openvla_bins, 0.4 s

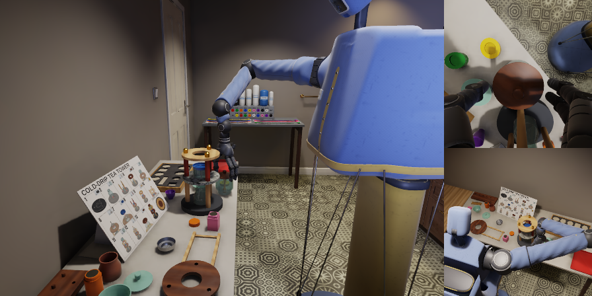R 13 141 1503, 0 96 27, 66 20 -73, 116, tips 0 -70 176, 15 68 178, -15 68 178. Base. Camera 661, -1 -96 -27

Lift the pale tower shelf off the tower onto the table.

128 57 107 128 128 128 196 128 128 128 128 128 128 128 128 128 128 128 128
